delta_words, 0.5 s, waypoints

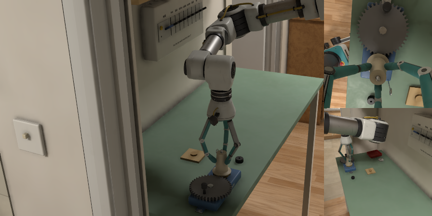R 138 757 1259, 0 100 1, -62 0 78, 28, tips 0 -20 198, 17 10 199, -17 10 199. Base. Camera 844, -2 42 91, 100 6 0

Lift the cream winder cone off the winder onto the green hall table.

R right 1 up 82 away 3 tipaway 0 close 15t500512497i485491495m516491494 B500500500
